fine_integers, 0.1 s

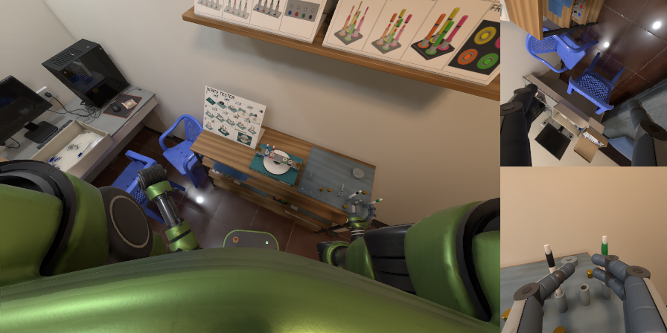R 349 -577 124, 84 -54 -4, -54 -84 -1, 24, tips 0 -21 145, 12 20 146, -12 20 147. L 327 461 224, 42 39 -82, -90 5 -44, 126, tips 0 75 145, 12 -74 147, -12 -74 147. Base. Camera 93 5 990, 44 4 -90, 8 -100 0
34940,-57723,12383,19373,-5809,18695,2403,0,-2147,14506,1151,1972,14638,-1152,1959,14656,32673,46078,22422,-18278,17535,-511,12610,0,7516,14544,1152,-7405,14655,-1151,-7404,14655,0,0,0

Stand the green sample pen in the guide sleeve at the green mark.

33924,-62038,12476,19301,-6131,18244,2412,0,-2154,14502,1151,1896,14627,-1152,1884,14646,32671,46051,22436,-18280,17527,-515,12610,0,7519,14542,1151,-7410,14652,-1151,-7410,14652,8,6,1
